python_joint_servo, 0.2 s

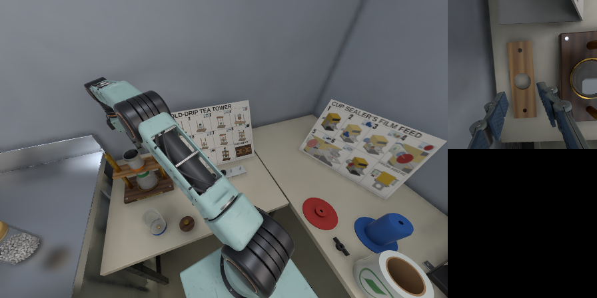R joints -19 59 -1 45 -5 77 -73, 674 181 135, 2 -10 -99, -100 -4 -1, 50. Torso joints 281. Base. Camera -9 96 669, 61 -34 -71, -48 -88 0
arm.servo_j([-0.326, 1.021, -0.023, 0.793, -0.087, 1.346, -1.280])
arm.gripper.move(0.050)
torso.move(0.281)
base.move(0.000, 0.000, 0.000)

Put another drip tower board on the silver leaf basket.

arm.servo_j([-0.291, 1.047, -0.006, 0.851, -0.026, 1.254, -1.188])
